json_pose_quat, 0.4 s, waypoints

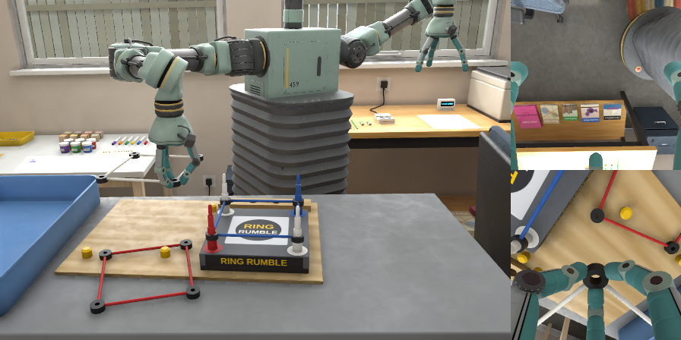R 414 -531 164, -5 0 -100, -39 -92 2, 20, tips 0 -18 146, 15 9 146, -15 9 146. L 300 394 328, 0 -1 -100, 0 -100 1, 142, tips 0 82 147, 71 -41 147, -71 -41 147. Base. Camera 1346 -809 528, -83 43 -34, 47 88 -2
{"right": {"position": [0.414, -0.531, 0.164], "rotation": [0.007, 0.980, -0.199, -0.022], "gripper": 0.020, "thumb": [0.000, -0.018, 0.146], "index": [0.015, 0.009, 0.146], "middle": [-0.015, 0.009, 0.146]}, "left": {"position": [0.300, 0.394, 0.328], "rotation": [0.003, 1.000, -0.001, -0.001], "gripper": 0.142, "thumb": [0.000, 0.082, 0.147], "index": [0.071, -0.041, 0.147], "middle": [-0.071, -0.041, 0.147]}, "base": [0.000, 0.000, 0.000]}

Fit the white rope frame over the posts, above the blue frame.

{"right": {"position": [0.436, -0.526, 0.178], "rotation": [0.005, 0.934, -0.355, -0.023], "gripper": 0.005, "thumb": [0.000, 0.003, 0.135], "index": [-0.010, -0.006, 0.130], "middle": [0.011, -0.007, 0.128]}}
